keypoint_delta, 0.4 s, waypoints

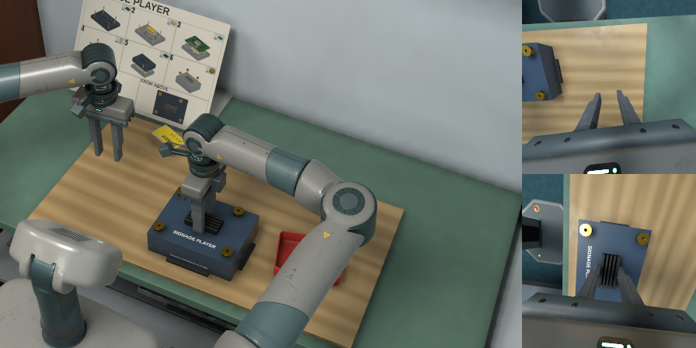R -41 1325 1122, 0 100 0, 39 0 92, 40. L -270 1283 1280, 0 100 0, -95 0 30, 38. Base. Camera 2214, 5 72 69, 100 -7 0

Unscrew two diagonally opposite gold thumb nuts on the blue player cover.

R500500499495500489505499514 L500500500 B500500500
